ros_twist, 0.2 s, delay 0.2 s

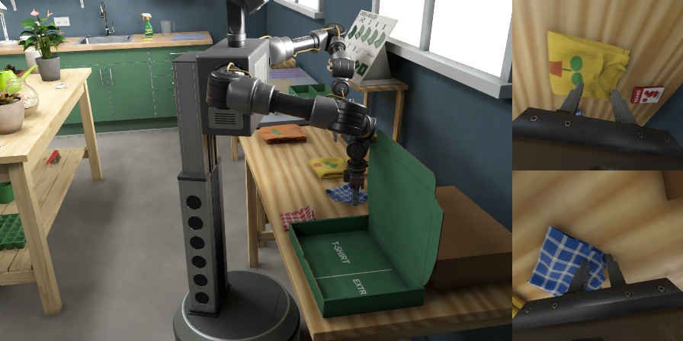R 483 -58 834, 0 4 -100, 7 -100 -4, 30. L 421 265 951, 10 -11 -99, 94 34 6, 50. Base. Camera 459 -1657 1658, -19 89 -41, 98 20 -2

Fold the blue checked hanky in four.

right_twist: {linear: {x: 0.000, y: 0.000, z: 0.000}, angular: {x: 0.00, y: 0.00, z: 0.00}}
right_gripper: {position: 0.026}
left_twist: {linear: {x: 0.000, y: 0.000, z: 0.000}, angular: {x: 0.00, y: 0.00, z: 0.00}}
left_gripper: {position: 0.050}
cmd_vel: {linear: {x: 0.000, y: 0.000}, angular: {z: 0.00}}
